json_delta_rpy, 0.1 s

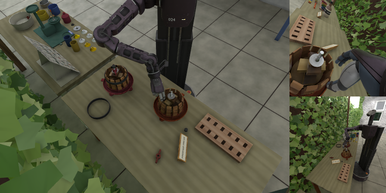R 449 -75 203, -4 7 -100, 95 30 -2, 51, tips 12 7 104, 20 71 105, 6 71 106, -9 34 53, -19 33 48. Base. Camera 1038 -55 1082, -54 -10 -83, -9 99 -7

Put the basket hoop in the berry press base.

{"arm": {"position": {"x": 2.6, "y": -26.3, "z": -2.5}, "rotation": {"roll": -0.9, "pitch": 1.0, "yaw": 3.5}, "little": {"little_x": 0.6, "little_y": -0.5, "little_z": 1.0}}}
